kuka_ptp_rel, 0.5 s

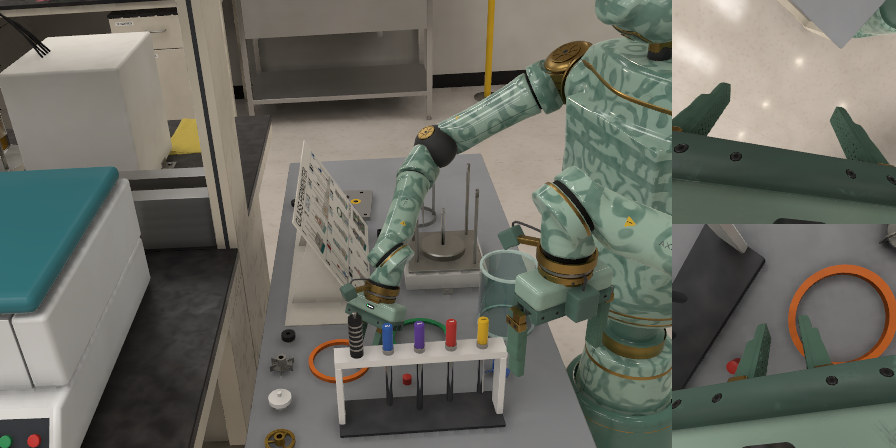R joints 65 20 -94 71 -139 50 15, 557 -61 48, 37 27 -89, 58 -81 -1, 32. L joints 92 70 -72 110 143 -132 9, 411 368 369, 0 1 -100, -99 -17 0, 110. Torso joints 399. Base. Camera 821 1002 982, -18 -85 -50, -97 24 -6

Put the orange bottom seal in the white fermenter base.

R: PTP_REL {A1 -3.23, A2 -1.85, A3 0.53, A4 -6.46, A5 1.85, A6 -4.56, A7 -2.73}
